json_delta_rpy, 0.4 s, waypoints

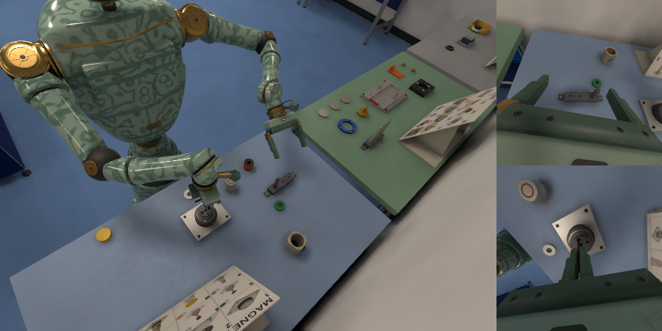R 534 -21 122, 0 0 -100, 98 -21 0, 4. L 553 321 160, 82 -12 -57, -15 -99 0, 110. Base. Camera 846 -204 855, -38 42 -82, 63 77 10

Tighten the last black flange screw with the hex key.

{"right": {"position": {"x": -4.7, "y": 3.3, "z": -0.6}, "rotation": {"roll": 0.0, "pitch": -0.3, "yaw": -47.8}, "grip": 0.00}, "left": {"position": {"x": 0.1, "y": 0.1, "z": -0.1}}}
